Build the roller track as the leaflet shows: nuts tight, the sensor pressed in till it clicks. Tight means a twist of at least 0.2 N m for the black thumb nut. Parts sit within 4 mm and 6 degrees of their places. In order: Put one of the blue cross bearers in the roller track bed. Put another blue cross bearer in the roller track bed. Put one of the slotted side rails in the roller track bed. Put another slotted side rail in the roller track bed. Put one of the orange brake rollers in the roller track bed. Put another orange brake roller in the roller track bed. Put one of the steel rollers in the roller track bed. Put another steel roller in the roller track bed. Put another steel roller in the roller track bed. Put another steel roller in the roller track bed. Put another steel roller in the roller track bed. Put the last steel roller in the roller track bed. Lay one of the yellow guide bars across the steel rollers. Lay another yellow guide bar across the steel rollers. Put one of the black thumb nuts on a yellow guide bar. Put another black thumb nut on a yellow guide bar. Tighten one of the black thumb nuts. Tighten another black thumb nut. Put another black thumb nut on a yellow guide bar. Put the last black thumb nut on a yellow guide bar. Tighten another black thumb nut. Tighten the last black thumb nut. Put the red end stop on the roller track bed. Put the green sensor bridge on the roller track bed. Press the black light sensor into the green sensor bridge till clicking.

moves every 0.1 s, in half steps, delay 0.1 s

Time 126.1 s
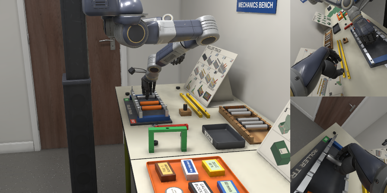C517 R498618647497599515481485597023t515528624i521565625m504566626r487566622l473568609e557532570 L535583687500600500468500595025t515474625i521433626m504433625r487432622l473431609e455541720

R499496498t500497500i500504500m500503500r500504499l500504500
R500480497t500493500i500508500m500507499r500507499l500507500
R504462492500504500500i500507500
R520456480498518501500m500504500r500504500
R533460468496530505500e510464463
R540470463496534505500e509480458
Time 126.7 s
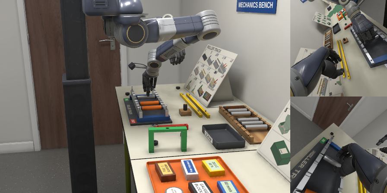C517 R502611644497599514490486598036t515521624i521573625m504573625r487573621l473575609e559525565 L535583687500600500468500595025t515474625i521433626m504433625r487432622l473431609e455541720

R543484463495536504500e511496457
R543492463495536504500e507502462
R543496463495536504500e507502462
R543500463495536504500e505506464
R541502462495538504500e505506466
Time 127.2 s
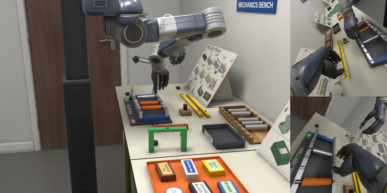C517 R514607634497599511525490596037t515521624i521573625m504573625r487573621l473575609e561525553 L535583687500600500468500595025t515474625i521433626m504433625r487432622l473431609e455541720

R541502462494538502500
R543504463494536502500
R543506463496536501500
R543504463496536501500e501508474
R543504463496536501500e500500480
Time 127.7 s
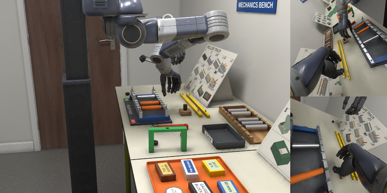C517 R527609624498600507558495582037t515521624i521573625m504573625r487573621l473575609e562528545 L535583687500600500468500595025t515474625i521433626m504433625r487432622l473431609e455541720

R541504462496538501500e500502480
R541504462496538501500e500502480
R543504463496536501500
R544504462496536501500
R541504462496538501500
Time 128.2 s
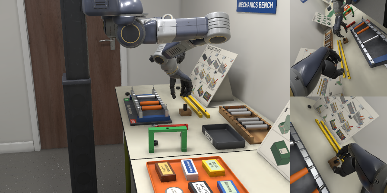C517 R539610614498600504583499556037t515521624i521573625m504573625r487573621l473575609e562529538 L535583687500600500468500595025t515474625i521433626m504433625r487432622l473431609e455541720

R543504463496538501500e498506484
R543504463494536499500e499500486
R543504463494536499500e499502486
R543504463496538498500e499502488
R541504462496538498500
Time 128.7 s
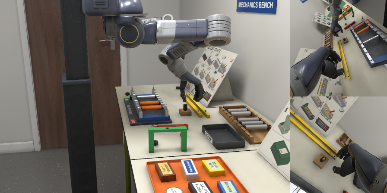C517 R552611604499600500597501523037t515521624i521573625m504573625r487573621l473575609e561530534 L535583687500600500468500595025t515474625i521433626m504433625r487432622l473431609e455541720

R543504463496536498500
R543504463497536500500
R541504462497538500500e497506490
R544504462496538498500e498504494
R544504462495536496500e500502493
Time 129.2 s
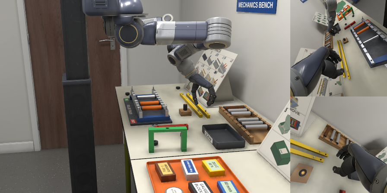C517 R564613594499600497599500486037t515521624i521573625m504573625r487573621l473575609e561532530 L535583687500600500468500595025t515474625i521433626m504433625r487432622l473431609e455541720

R543504463496536498500
R543504463496538498500
R543504463495538496500
R543504463496536495500
R541504462498536497500e499506498
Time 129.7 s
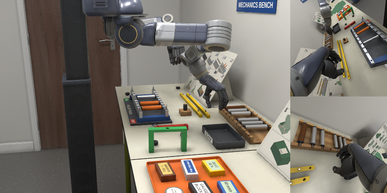C517 R577614584500600493588497452037t515521624i521573625m504573625r487573621l473575609e560535528 L535583687500600500468500595025t515474625i521433626m504433625r487432622l473431609e455541720

R541504462498536497500e500504503
R543504463496536495500
R543504463496536495500
R543504463496538495500
R543504463496538495500
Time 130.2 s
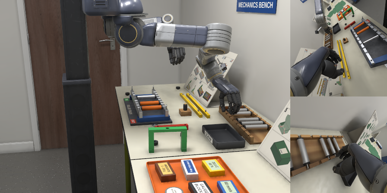C517 R589615574501600490565492425037t515521624i521573625m504573625r487573621l473575609e560538528 L535583687500600500468500595025t515474625i521433626m504433625r487432622l473431609e455541720

R543504463496536495500
R541504462496536495500e502504513
R543502463498536494500
R543502463497536492500
R539506466496534495500
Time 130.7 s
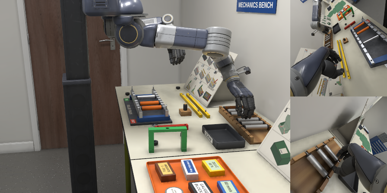C517 R602617564501599487534488407037t515521624i521573625m504573625r487573621l473575609e560540532 L535583687500600500468500595025t515474625i521433626m504433625r487432622l473431609e455541720

R536508468498530494500
R527512475498522494500
R515514486498514497500
R505510494
hold
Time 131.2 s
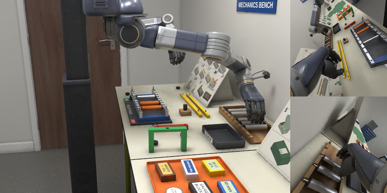C517 R609620558501599484512484402037t515521624i521573625m504573625r487573621l473575609e560545536 L536583687500600500468500595025t515474625i521433626m504433625r487432622l473431609e455541720

hold
hold
hold
R499510498502502499500t500506500i500496500m500495500r500496500l500496500
R499522498
R497526500i500496500m500495500r500495500
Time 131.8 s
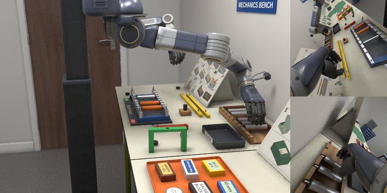C517 R609622558502599485512485402032t515524624i521571625m504570626r487571621l473573610e560546537 L535583687500600500468500595025t515474625i521433626m504433625r487432622l473431609e455541720

R496522498t500504500i500496500m500495500r500496500l500496500
R498512497t500504500i500496500m500495500r500496500l500495500
Rt500504500i500496500m500495500r500496500
Rt500504500i500496500m500494500r500496500l500495500
Rt500504500i500496500m500494500r500496500l500494500
